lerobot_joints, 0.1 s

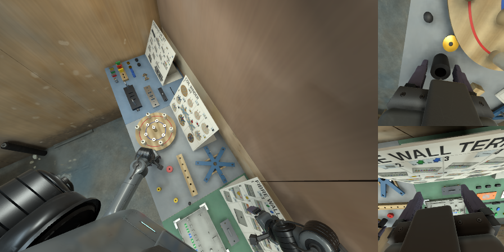R joints 37 77 -80 132 -63 -35 165, 221 -325 227, 0 0 -100, -50 -87 0, 94. L joints -31 -9 12 103 4 -71 50, 217 288 47, 0 0 -100, 93 -36 0, 62. Torso joints 681. Base. Head 29 68. Camera 210 28 969, 33 18 -93, 48 -88 0
{"right_j1.pos": 37.4, "right_j2.pos": 76.9, "right_j3.pos": -80.1, "right_j4.pos": 132.0, "right_j5.pos": -63.3, "right_j6.pos": -35.2, "right_j7.pos": 165.5, "right_grip.pos": 100, "left_j1.pos": -30.7, "left_j2.pos": -8.6, "left_j3.pos": 11.8, "left_j4.pos": 103.3, "left_j5.pos": 4.2, "left_j6.pos": -71.3, "left_j7.pos": 50.3, "left_grip.pos": 66, "t1.pos": 680.8, "forward.pos": 0.0, "left.pos": 0.0, "turn_left.pos": 0.0, "pan.pos": 28.9, "tilt.pos": 67.9}

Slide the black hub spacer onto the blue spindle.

{"right_j1.pos": 37.4, "right_j2.pos": 76.9, "right_j3.pos": -80.1, "right_j4.pos": 132.1, "right_j5.pos": -63.4, "right_j6.pos": -35.2, "right_j7.pos": 165.7, "right_grip.pos": 100, "left_j1.pos": -30.0, "left_j2.pos": -8.3, "left_j3.pos": 12.1, "left_j4.pos": 100.8, "left_j5.pos": 3.3, "left_j6.pos": -69.5, "left_j7.pos": 51.2, "left_grip.pos": 66, "t1.pos": 680.0, "forward.pos": 0.0, "left.pos": 0.0, "turn_left.pos": 0.0, "pan.pos": 28.8, "tilt.pos": 67.9}
